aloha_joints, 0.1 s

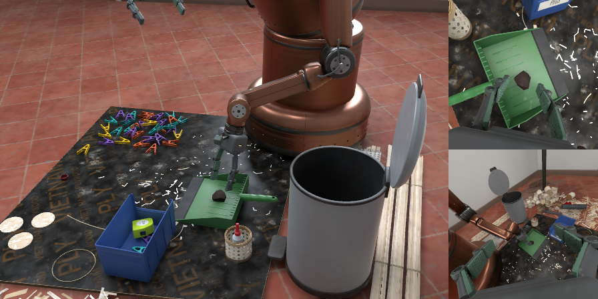R joints 48 52 -19 107 -76 71 -57, 569 -51 601, -7 84 -54, 100 9 1, 138. L joints 16 10 -23 85 -9 -58 -138, 530 216 92, 32 5 -95, 15 -99 0, 71. Torso joints 10. Camera 1107 1324 1055, -39 -73 -56, -87 50 -4
[0.280, 0.178, -0.404, 1.485, -0.164, -1.004, -2.407, 0.51, 0.844, 0.906, -0.332, 1.876, -1.333, 1.241, -0.998, 1.00, 0.010]

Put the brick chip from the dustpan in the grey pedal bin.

[0.307, 0.157, -0.390, 1.395, -0.179, -0.954, -2.360, 0.49, 0.844, 0.906, -0.332, 1.875, -1.333, 1.241, -0.998, 1.00, 0.010]
